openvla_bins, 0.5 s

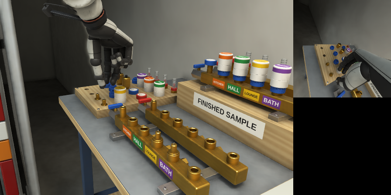R -125 -54 793, -1 94 33, 37 -30 88, 22, tips 22 45 177, 34 88 178, 9 88 178, -14 57 93, -30 56 85. Base. Camera 1202, 2 -94 -34

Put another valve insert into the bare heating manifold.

99 134 185 129 93 117 41 128 128 128 128 128 128 128 128 128 128 128 128 128 128 128 128 128 128
